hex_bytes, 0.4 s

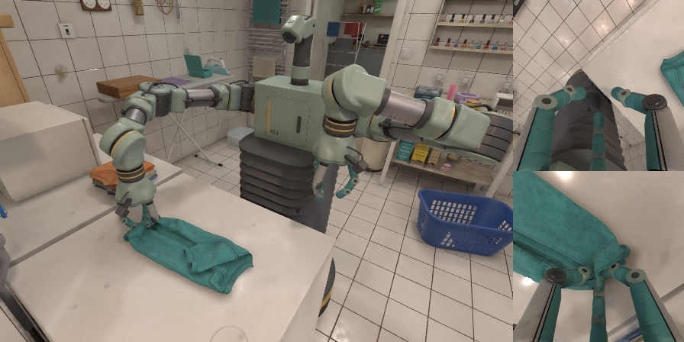R -289 490 537, 0 100 0, -90 0 43, 1, tips 0 -11 143, 8 3 143, -5 4 142. L 177 358 520, 0 100 0, -69 0 -73, 44, tips 0 30 147, 26 -15 147, -26 -15 146. Base. Camera 1368, 1 51 86, 100 -2 0

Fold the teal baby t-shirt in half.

80873C65F7F585E822E348008008007EE7FA7F78008008007FF7FC7FE800800800B05800800800800800800800800800800800800
